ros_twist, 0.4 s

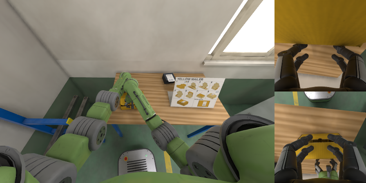R 474 -17 172, 7 0 -100, 2 100 0, 39, tips 18 -28 146, 18 27 146, -18 28 147, -18 -28 147. L 698 4 71, 22 -6 -97, 2 100 -5, 70, tips 18 43 147, 18 -43 146, -18 -43 147, -18 43 147. Base. Head -7 53. Camera 108 -9 826, 60 -7 -80, -12 -99 0

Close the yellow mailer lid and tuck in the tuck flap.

right_twist: {linear: {x: 0.004, y: 0.000, z: 0.001}, angular: {x: 0.00, y: 0.00, z: 0.00}}
right_gripper: {position: 0.039}
right_thumb: {thumb_x: 0.000, thumb_y: 0.000, thumb_z: 0.000}
right_index: {index_x: 0.000, index_y: 0.000, index_z: 0.000}
right_middle: {middle_x: 0.000, middle_y: 0.000, middle_z: 0.000}
right_ring: {ring_x: 0.000, ring_y: 0.000, ring_z: 0.000}
left_twist: {linear: {x: 0.001, y: 0.000, z: -0.001}, angular: {x: 0.00, y: 0.00, z: 0.00}}
left_gripper: {position: 0.070}
left_thumb: {thumb_x: 0.000, thumb_y: 0.000, thumb_z: 0.000}
left_index: {index_x: 0.000, index_y: 0.000, index_z: 0.002}
left_middle: {middle_x: 0.000, middle_y: 0.000, middle_z: 0.000}
left_ring: {ring_x: 0.000, ring_y: 0.000, ring_z: 0.000}
cmd_vel: {linear: {x: 0.000, y: 0.000}, angular: {z: 0.000}}
head: {pan: 0.00, tilt: 0.00}
